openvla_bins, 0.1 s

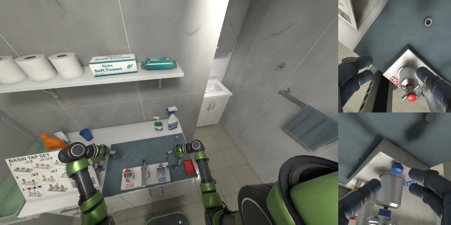R 6 352 784, -54 80 26, 74 60 -30, 37, tips 0 -28 145, 12 27 146, -12 27 146. L -362 299 670, -1 73 68, 69 -49 53, 60, tips 0 39 146, 12 -38 147, -12 -37 147. Base. Camera 1792, 0 -73 -69

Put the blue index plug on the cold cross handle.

127 129 128 135 130 115 70 128 130 128 128 126 127 128 126 127 128 128 128 128 128 128 121 128 128 128 128 128 128 128 128 128 128 128 128
